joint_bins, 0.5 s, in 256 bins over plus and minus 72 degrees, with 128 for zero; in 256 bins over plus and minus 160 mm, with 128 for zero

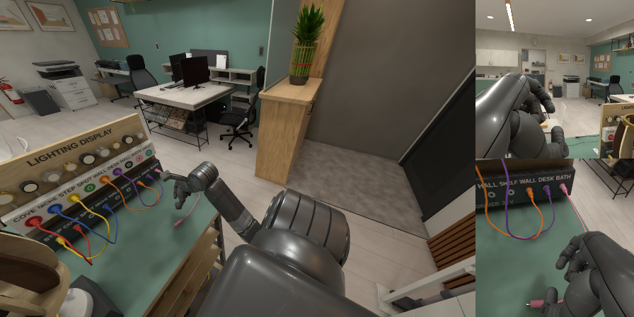R joints 6 16 13 126 21 -93 46, 425 -289 107, 20 45 -87, 81 -57 -11, 15, tips 17 26 107, 17 68 108, 6 44 74, -10 40 66, -21 39 59. L joints 25 46 62 118 100 -97 28, 288 417 473, 50 -71 -48, -78 -13 -61, 10, tips 17 -29 107, 18 -64 108, 6 -43 74, -10 -40 66, -21 -39 60. Torso joints 372. Base. Head -61 38. Camera 33 -74 618, 38 -69 -61, -87 -49 0

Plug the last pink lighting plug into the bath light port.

108 131 130 118 153 160 93 42 128 128 128 128 128 128 128 128 128 128 128 128 128 128 128 128 128 128 128 128 128 128 26 128 128 128 128 128 128 128 128 128 128 128 128 128 128 128 128 128 128 128 128 128
